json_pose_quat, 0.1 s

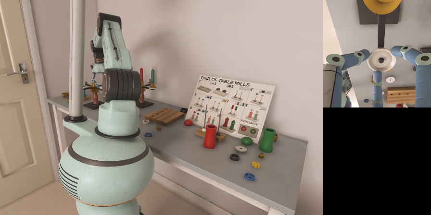R 277 563 167, 2 -2 -100, 86 -51 3, 47, tips 0 -23 146, 31 19 146, -30 18 146. Base. Camera -473 -534 475, 74 58 -33, 62 -78 3
{"arm": {"position": [0.277, 0.563, 0.167], "rotation": [0.012, 0.869, 0.495, 0.004], "gripper": 0.047, "thumb": [0.000, -0.023, 0.146], "index": [0.031, 0.019, 0.146], "middle": [-0.030, 0.018, 0.146]}, "base": [0.000, 0.000, 0.000]}

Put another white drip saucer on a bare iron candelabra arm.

{"arm": {"position": [0.277, 0.563, 0.160], "rotation": [0.012, 0.869, 0.495, 0.005], "gripper": 0.032, "thumb": [0.000, -0.017, 0.143], "index": [0.018, 0.014, 0.143], "middle": [-0.016, 0.013, 0.142]}}
